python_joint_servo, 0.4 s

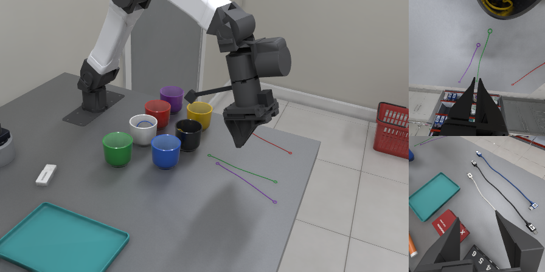R joints -43 -3 126 56 46 85, 339 -356 120, 48 50 -72, 77 -63 8, 75. L joints 10 27 82 50 89 0, 490 222 72, 35 -8 -94, 18 98 -1, 8. Camera 681 -534 569, -29 79 -53, 92 38 8
right.servo_j([-0.751, -0.057, 2.201, 0.984, 0.806, 1.482])
right.gripper.move(0.075)
left.servo_j([0.175, 0.475, 1.430, 0.874, 1.557, 0.004])
left.gripper.move(0.008)

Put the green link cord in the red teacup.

left.servo_j([0.175, 0.633, 1.282, 0.968, 1.559, -0.002])
